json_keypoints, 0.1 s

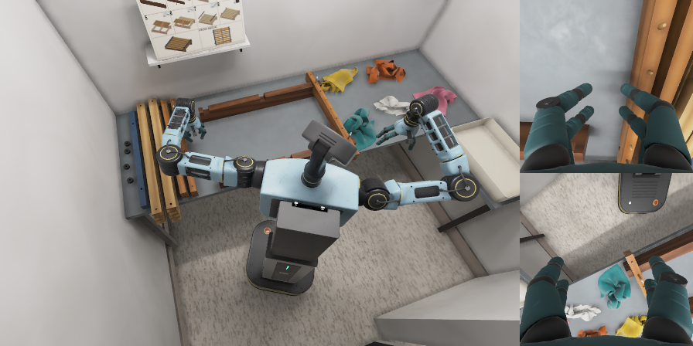R 362 -349 315, 0 0 -100, 0 100 0, 112, tips 19 -66 131, 19 66 131, -19 66 131, -19 -66 131. L 361 559 119, -1 -1 -100, -51 86 -1, 37, tips 19 27 131, 19 -27 131, -19 -26 131, -19 27 131. Base. Camera -385 110 1245, 47 7 -88, 18 -98 2
{"right": {"points": [361.9, -349.1, 435.4, 362.4, -414.7, 315.3, 362.4, -283.0, 315.5], "thumb": [18.6, -65.9, 131.2], "index": [18.6, 65.7, 131.2], "middle": [-18.6, 65.7, 131.2], "ring": [-18.6, -65.7, 131.2]}, "left": {"points": [361.5, 560.5, 238.7, 346.2, 584.1, 118.6, 375.6, 534.8, 118.9], "thumb": [18.6, 26.7, 131.3], "index": [18.6, -26.8, 131.4], "middle": [-18.6, -26.3, 130.8], "ring": [-18.6, 26.8, 131.3]}, "base": [0.0, 0.0, 0.000]}

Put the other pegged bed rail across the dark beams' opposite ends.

{"right": {"points": [361.8, -349.1, 435.4, 362.3, -414.8, 315.4, 362.3, -283.1, 315.5]}, "left": {"points": [357.4, 622.9, 230.0, 342.8, 647.5, 110.1, 370.4, 598.2, 109.9], "thumb": [18.6, 26.6, 131.3], "index": [18.6, -26.6, 131.4], "middle": [-18.6, -26.7, 130.7], "ring": [-18.6, 26.7, 131.3]}, "base": [0.1, 0.0, 0.000]}
